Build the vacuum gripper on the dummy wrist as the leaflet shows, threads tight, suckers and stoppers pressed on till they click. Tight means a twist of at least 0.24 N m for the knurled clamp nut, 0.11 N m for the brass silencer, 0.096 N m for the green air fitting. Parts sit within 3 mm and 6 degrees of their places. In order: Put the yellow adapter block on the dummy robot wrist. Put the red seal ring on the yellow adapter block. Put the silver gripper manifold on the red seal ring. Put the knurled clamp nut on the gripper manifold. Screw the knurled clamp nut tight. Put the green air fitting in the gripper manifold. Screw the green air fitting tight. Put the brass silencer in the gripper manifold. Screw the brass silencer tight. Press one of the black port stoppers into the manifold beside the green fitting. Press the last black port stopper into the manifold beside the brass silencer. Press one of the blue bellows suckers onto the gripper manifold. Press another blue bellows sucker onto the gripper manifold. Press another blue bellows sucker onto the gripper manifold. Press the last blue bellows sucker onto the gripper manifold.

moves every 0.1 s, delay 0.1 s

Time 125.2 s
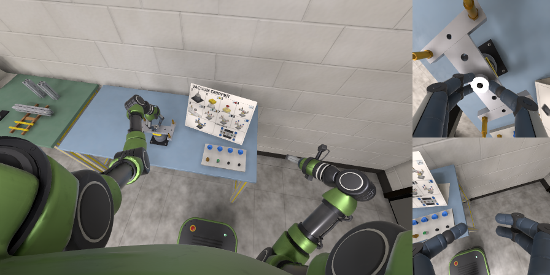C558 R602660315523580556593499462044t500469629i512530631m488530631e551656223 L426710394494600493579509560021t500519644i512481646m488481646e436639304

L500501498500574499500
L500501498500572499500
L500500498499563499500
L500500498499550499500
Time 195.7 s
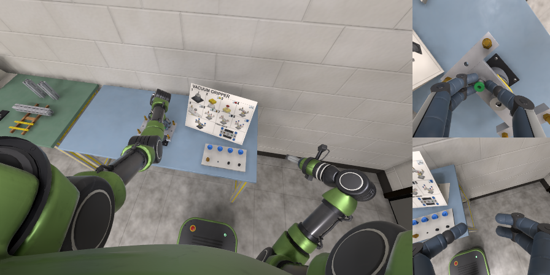C558 R602660315523580556593499462044t500469629i512530631m488530631e551656223 L438710391511599503410511458011t500515645i512486646m488487646e449633313

L500500502502577501500
L500500502502577501500
L501500502502576501500
L501500501502574501500
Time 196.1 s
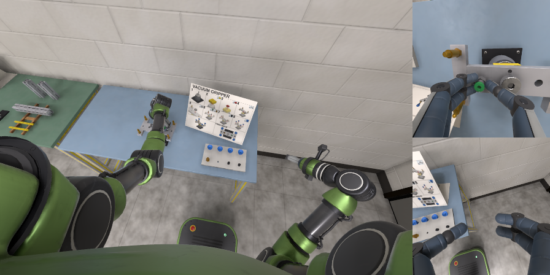C558 R602660315523580556593499462044t500469629i512530631m488530631e551656223 L438710392510599494409512539011t500515645i512486646m488487646e449641302

L501500501502565501500
L501500501503552501500
L501500501503533500500
L500500500502517500500
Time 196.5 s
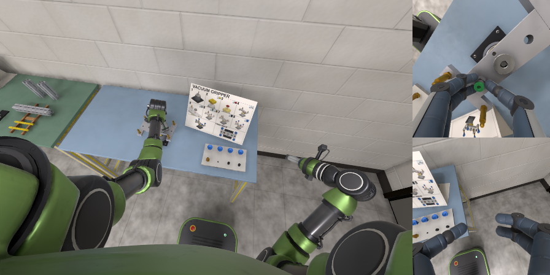C558 R602660315523580556593499462044t500469629i512530631m488530631e551656223 L438710392503599490459511590011t500514645i512486646m488487646e448645296

L500500500
hold
hold
hold
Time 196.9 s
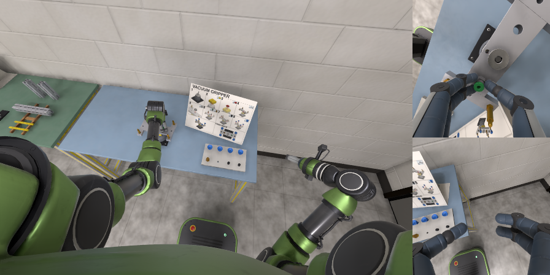C558 R602660315523580556593499462044t500469629i512530631m488530631e551656223 L438710392502600491472509596011t500514645i512486646m488486646e447646295

Lt500496499i500504499m500504499
Lt500501500i500501500m500501500
Lt500502500i500499500m500499500
Lt500503500i500497500m500497500
Lt500503500i500496500m500496500
hold
Lt500502500
Lt500502500
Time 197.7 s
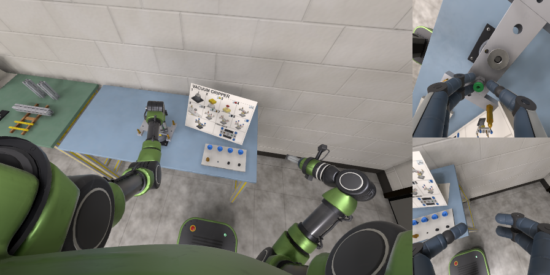C558 R602660315523580556593499462044t500469629i512530631m488530631e551656223 L438711392502600491472509596019t500518645i512482646m488482647e447646294

L500497498500494500500m500499500
L499495498501483500500t500502501
L499494498501466499500i500499500
L498494498501448499500
